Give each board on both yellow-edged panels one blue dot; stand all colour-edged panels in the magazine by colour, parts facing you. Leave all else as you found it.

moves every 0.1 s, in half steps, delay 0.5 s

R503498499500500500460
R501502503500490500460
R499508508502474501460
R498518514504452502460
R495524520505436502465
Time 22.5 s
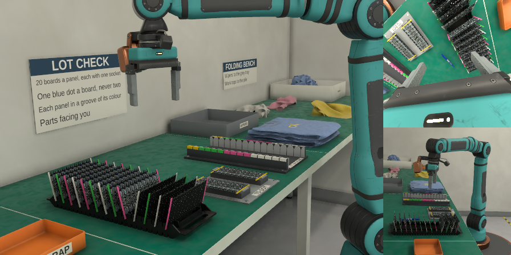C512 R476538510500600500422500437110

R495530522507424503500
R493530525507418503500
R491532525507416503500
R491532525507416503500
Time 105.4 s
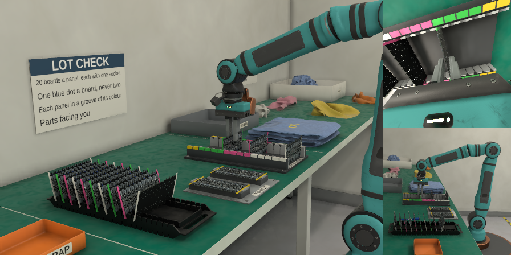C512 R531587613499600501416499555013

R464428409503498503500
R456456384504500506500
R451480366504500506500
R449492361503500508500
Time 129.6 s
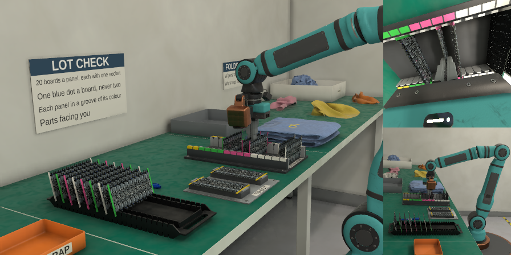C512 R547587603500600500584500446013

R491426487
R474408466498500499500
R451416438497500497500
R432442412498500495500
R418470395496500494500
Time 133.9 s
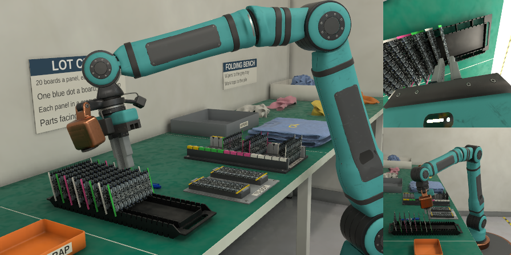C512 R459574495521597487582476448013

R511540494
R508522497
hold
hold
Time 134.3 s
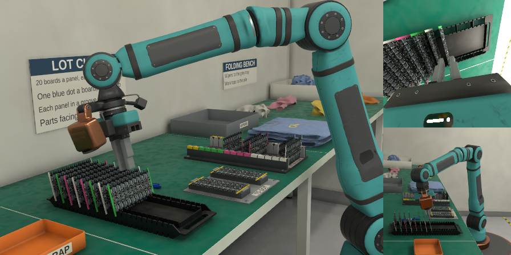C512 R460577495521597487582475448013

hold
R503496499
R503496499500500500486
hold
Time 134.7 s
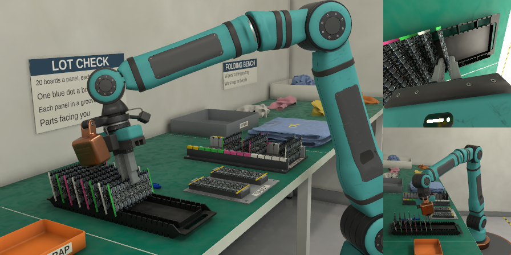C512 R461584494521597487582475448013

hold
hold
R503490499501500503500
R503476499502500505500
R503454499506500511500
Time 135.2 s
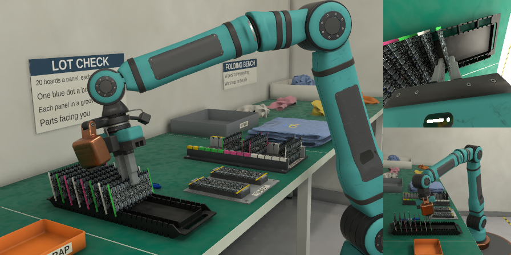C512 R461584494521597487582475448004

R502430501510500518500
R507408508515500524500
R515388524518500528500
R530392551518500528500
R546416582513500521500
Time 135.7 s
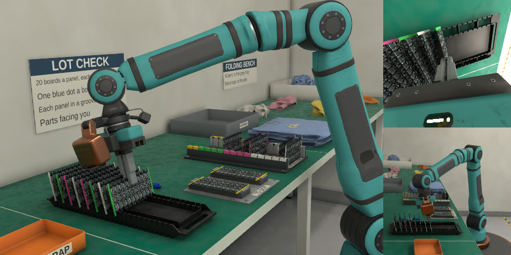C512 R461582494520597488582477448003

R561448608507500514500
R569476625504500506500
R571488630
R572494633
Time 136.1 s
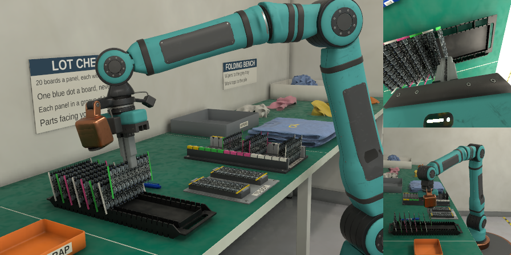C512 R462569496508600495584491447003

R572498633
R574498634
R574496632
R573496631
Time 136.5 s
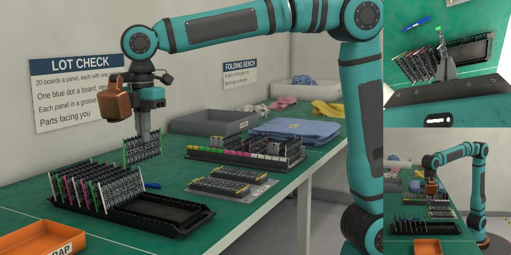C512 R471560512500600499584500446003

R573496631
R572498633
R574498634
R574498634
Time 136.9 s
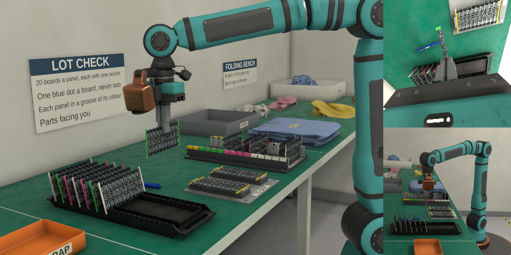C512 R482560533500600499584500446003

R574496634
R572496633
R572498633
R572498633
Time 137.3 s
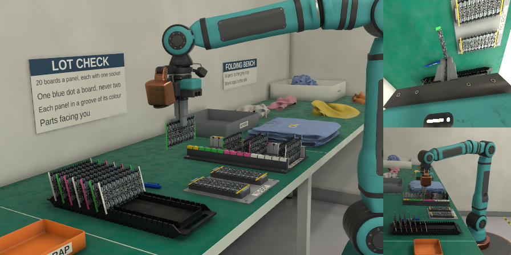C512 R493560553500600499584500446003

R574496634
R574496634
R572498633
R570504632501502498500
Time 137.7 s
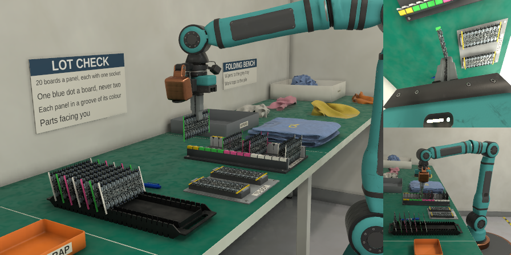C512 R504560574500600499584500446003

R564522621
R554550603
R540572573
R524580544
